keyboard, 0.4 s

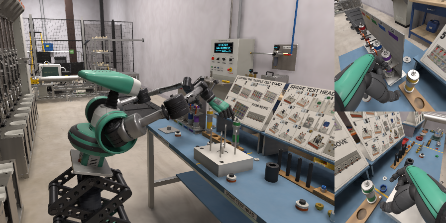R 335 387 1384, 40 86 32, 62 1 -78, 38, tips 15 10 125, 15 83 125, 6 43 74, -10 40 66, -22 39 60. L 214 383 1664, 50 86 6, 14 -1 -99, 38, tips 15 -10 124, 15 -83 125, 7 -43 74, -10 -41 66, -22 -39 60. Base. Camera 1407, 0 25 97, 100 0 0

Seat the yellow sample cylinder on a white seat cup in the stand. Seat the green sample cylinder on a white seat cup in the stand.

R> d11 f3 w7 L> d13 f4 w3
